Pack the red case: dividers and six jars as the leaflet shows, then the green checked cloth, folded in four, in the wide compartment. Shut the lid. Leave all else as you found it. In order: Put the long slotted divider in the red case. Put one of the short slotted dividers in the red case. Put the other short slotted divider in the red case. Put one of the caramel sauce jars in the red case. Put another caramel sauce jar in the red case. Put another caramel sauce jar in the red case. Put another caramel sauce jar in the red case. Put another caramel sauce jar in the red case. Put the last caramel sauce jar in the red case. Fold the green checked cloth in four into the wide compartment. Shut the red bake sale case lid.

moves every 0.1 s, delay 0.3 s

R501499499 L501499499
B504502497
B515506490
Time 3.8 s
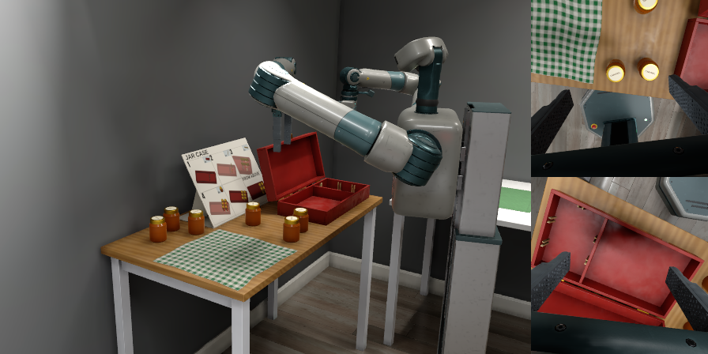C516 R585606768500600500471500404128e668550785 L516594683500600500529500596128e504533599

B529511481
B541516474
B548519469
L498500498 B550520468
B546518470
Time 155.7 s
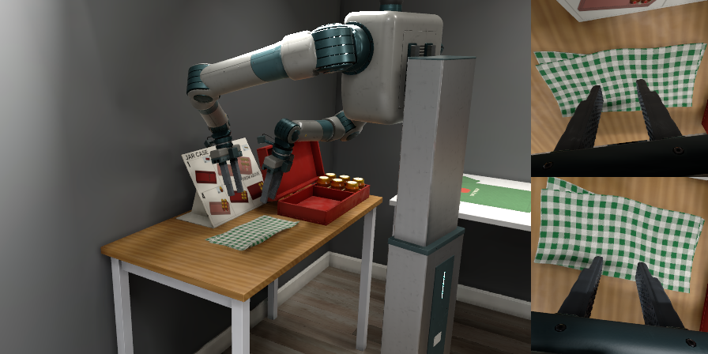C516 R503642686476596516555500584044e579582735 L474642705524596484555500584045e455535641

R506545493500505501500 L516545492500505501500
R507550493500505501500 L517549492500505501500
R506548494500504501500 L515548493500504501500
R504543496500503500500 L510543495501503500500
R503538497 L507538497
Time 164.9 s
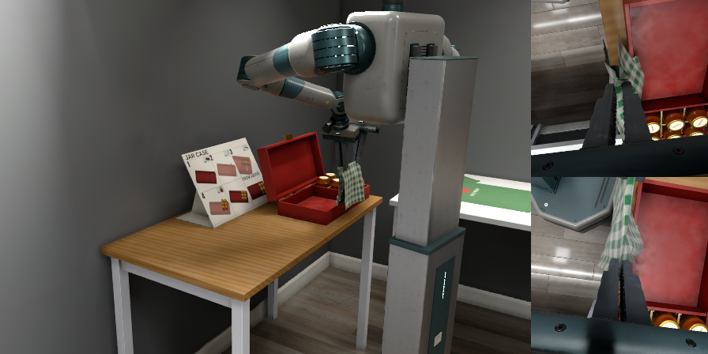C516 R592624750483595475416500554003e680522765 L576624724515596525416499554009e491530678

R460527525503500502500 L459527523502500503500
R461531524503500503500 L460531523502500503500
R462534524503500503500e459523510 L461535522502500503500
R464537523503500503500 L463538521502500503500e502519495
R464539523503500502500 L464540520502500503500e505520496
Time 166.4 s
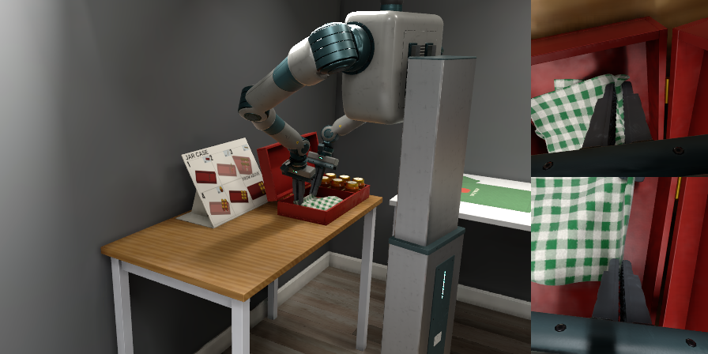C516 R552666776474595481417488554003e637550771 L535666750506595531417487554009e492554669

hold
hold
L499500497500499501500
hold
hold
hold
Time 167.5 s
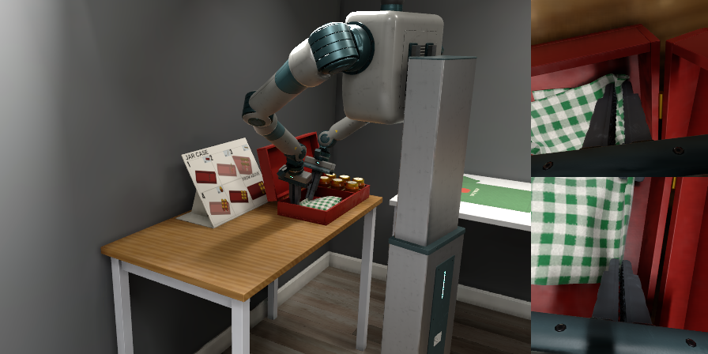C516 R549671778473595482417486554005e632554769 L532671752504595532417486553009e495558669

R501494498 L501494496
R505485500 L502486493
R510473502 L501475488
R514462502500501499500 L502466484
R514453502499505498506 L502460477498501501500
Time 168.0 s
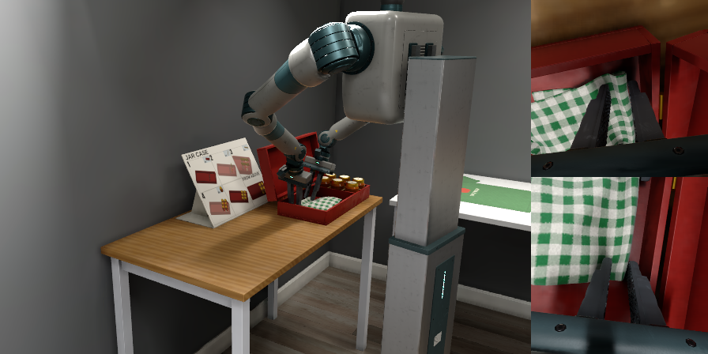C516 R549671778473595482417486554021e632554769 L532670751504595532417486553024e495558669

R512445501498512496500 L500458469497501501500
R509438501497521493510 L498459458494500501500
R506431500496529490500 L495459446491500501500e467464491
R503427501496535488510e507462510 L493459436489500501500e467461489
R501425501496538487500e503463509 L492458430487500501500
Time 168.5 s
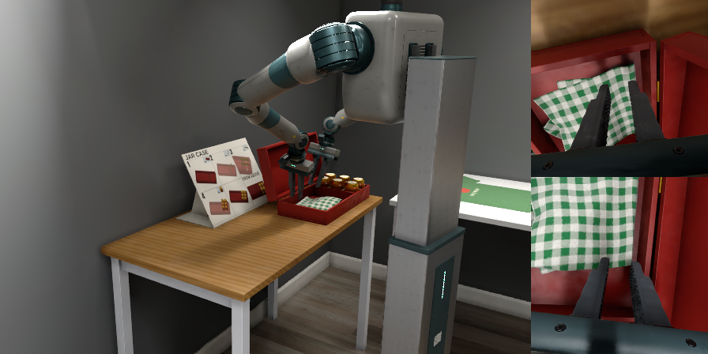C516 R554653779474595484421489561037e641545773 L533656743504595530417486554024e485549667

R496427503496540488509e494465509 L492458428487500501500
R491431507497540488500e487471508 L492458428486500502500
R483436512498540489510 L492459430487500502500
R475442517499540489500 L492462435487500502500
R466449522500541490509 L493468444489500501500
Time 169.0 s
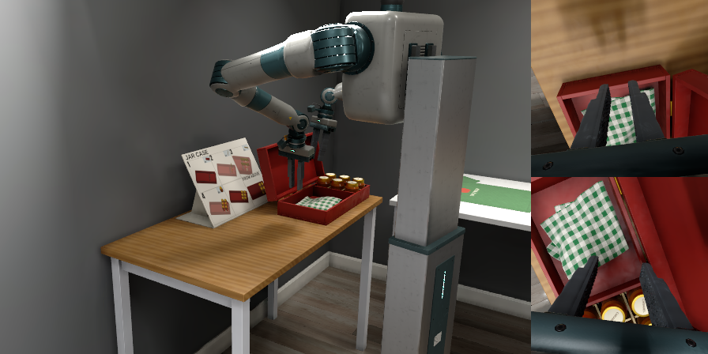C516 R555624781483598490460503592056e646529776 L530639717502599516417493555024e471533662

R456456527501541490500 L495475457491500501500
R451462531502540491509 L497483471
R449466533502538492500 L499491484
R456474528503532494500 L500496492498500500500
R467485521503524495500
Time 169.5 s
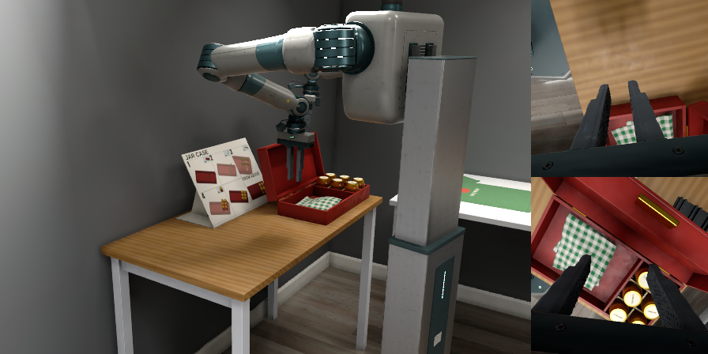C516 R542602789493600496518506598084e633521779 L527625695500600502417499556024e462521655

R481495511503514497500
R491499505502507499500
R497499501501502500503
hold
hold
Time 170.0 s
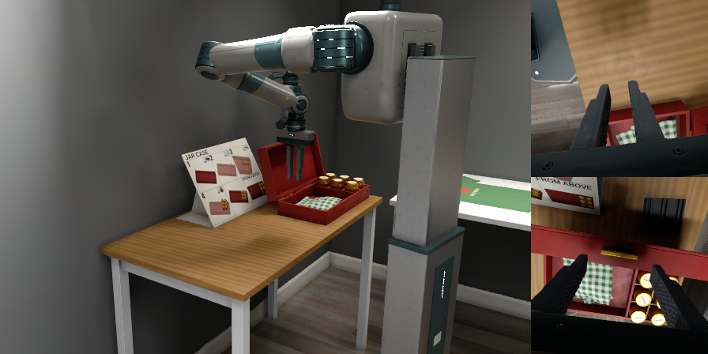C516 R527595799500600499553501585084e610517778 L527624692500600500417500556024e461519655

R500499498
hold
hold
hold
hold
hold
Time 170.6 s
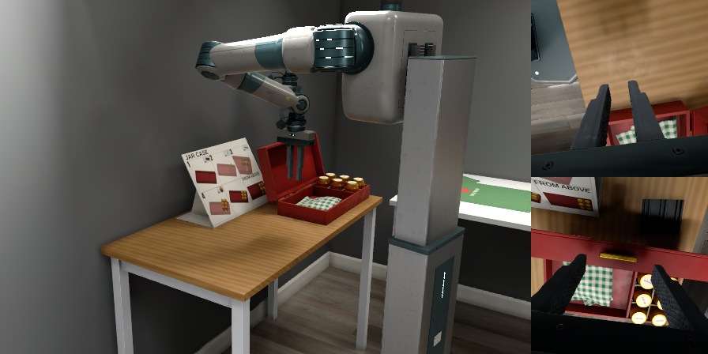C516 R526595800500600500554500584087e609517778 L527624692500600500417500556024e461519655

R500498498
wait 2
L505503505500506500500
L510507512500512500504
R500498498 L519512522500522500500e522503524
Re496498499 L526516530500530500504
L531519536500536500500
L533521539500539500503
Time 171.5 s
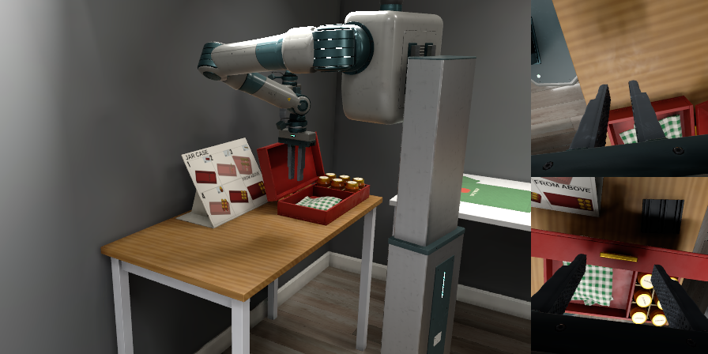C516 R527595799500600500554500584087e609517778 L528625694500600500420500560026e463520657

L534523539501540499500
L534522539501541499500
L534521540501541499500e541527523
L534521540501541500504e543534520
R500499498 L534522541501541500500e543541515
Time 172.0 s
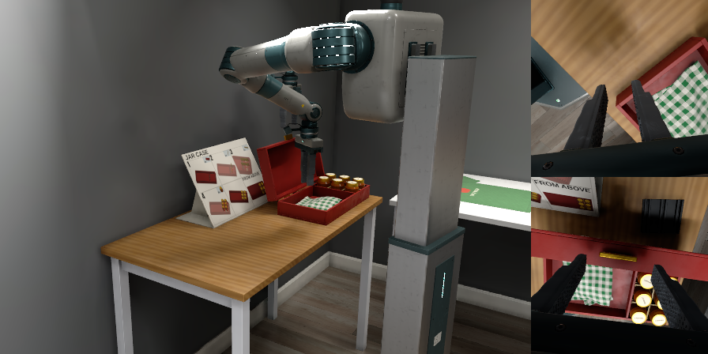C516 R527595800500600500554500584087e609516778 L542634710500600499463501593033e478523670

L534522541501541500500e545541512
L532521539501539500500e545542508
L530520536501537500503e546537507
L524516529501530500500e540532504
L518512521501522500500e531526501
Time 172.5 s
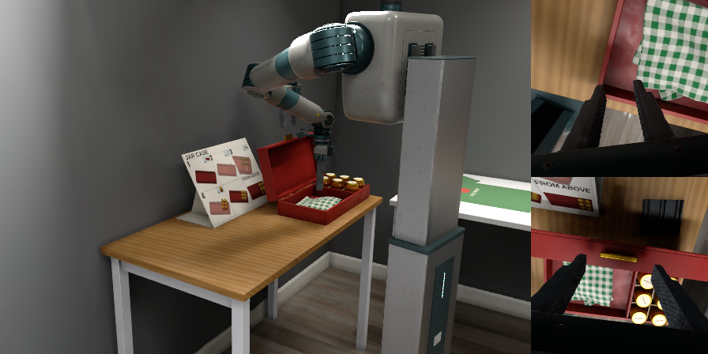C516 R526595800500600500554500584087e608517778 L554643726500600499515501599037e496536679

L510506511501513500500e518518499
hold
L501500500
hold
L500499499501500500500
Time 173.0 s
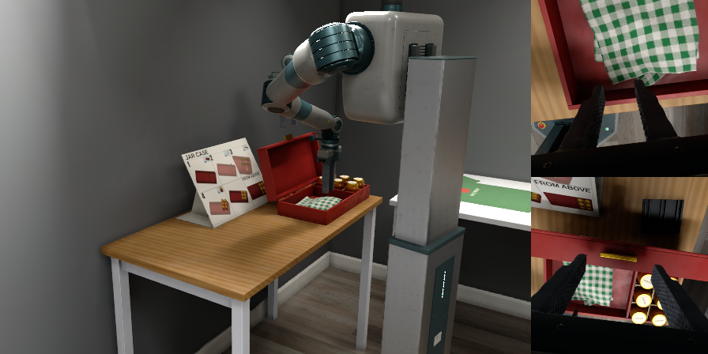C516 R527595800500600500554500584087e608517778 L564649738500600499553501585040e511549681

hold
L500499499501497500500
L500500498501492499500
L500502498502483498500
L499503498503474497500
L499504498504467496500
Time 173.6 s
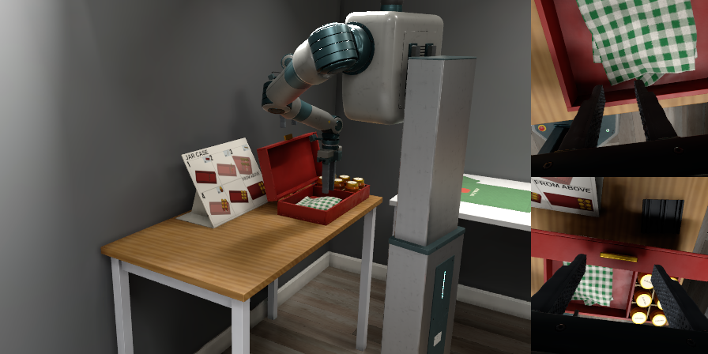C516 R526595799500600500554500584087e608517778 L564650738500600500554500584040e511549680

L498504499504463496500
L499505499504461495497
L498505499503460494500
L499505498503460494500
L498505498502460493500
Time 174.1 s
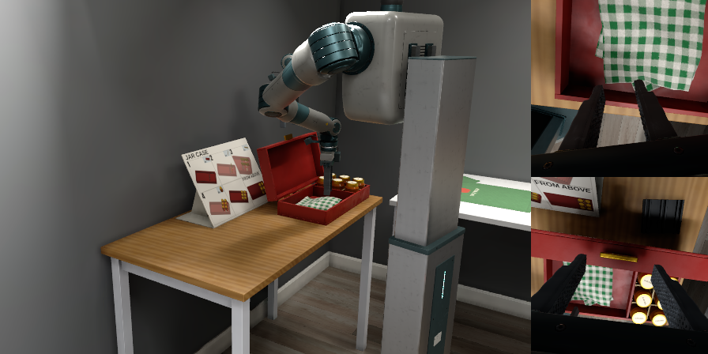C516 R526595799500600500554500584087e608517778 L564651738503600504521495598040e507552678

L499506498502460493500
L499505498502460492500
L499505499502460492500
L499505499501460491500
L499511499501464491500
